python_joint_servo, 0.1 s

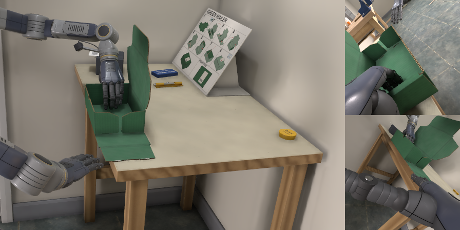R joints 107 88 -126 95 158 -51 -111, 320 -366 761, 21 27 -94, 57 75 34, 96, tips 122 1 31, 27 144 96, 5 153 101, -18 145 97, -40 123 85. L joints 33 73 -81 73 103 -73 -60, 509 66 817, 0 -1 -100, 7 100 -1, 60, tips 15 -8 125, 22 -83 125, 4 -84 125, -12 -86 122, -27 -85 110. Torso joints 468. Base. Camera 174 -1288 1389, 37 84 -40, 93 -36 9
right.servo_j([1.864, 1.537, -2.192, 1.650, 2.753, -0.888, -1.940])
right.gripper.move(0.096)
right.move_thumb(0.122, 0.001, 0.031)
right.move_index(0.027, 0.144, 0.096)
right.move_middle(0.005, 0.153, 0.101)
right.move_ring(-0.018, 0.145, 0.097)
right.move_little(-0.040, 0.123, 0.085)
left.servo_j([0.570, 1.278, -1.412, 1.275, 1.801, -1.274, -1.041])
left.gripper.move(0.060)
left.move_thumb(0.015, -0.008, 0.125)
left.move_index(0.022, -0.083, 0.125)
left.move_middle(0.004, -0.084, 0.125)
left.move_ring(-0.012, -0.086, 0.122)
left.move_little(-0.027, -0.085, 0.110)
torso.move(0.468)
base.move(0.000, 0.000, 0.000)

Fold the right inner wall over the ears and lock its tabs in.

right.servo_j([1.858, 1.496, -2.215, 1.638, 2.735, -0.858, -1.951])
right.move_thumb(0.122, 0.000, 0.031)
right.move_index(0.027, 0.147, 0.092)
right.move_middle(0.005, 0.154, 0.101)
left.servo_j([0.559, 1.263, -1.424, 1.262, 1.787, -1.264, -1.048])
left.gripper.move(0.062)
left.move_index(0.021, -0.086, 0.125)
left.move_middle(0.004, -0.086, 0.126)
left.move_ring(-0.012, -0.085, 0.122)
left.move_little(-0.028, -0.088, 0.109)
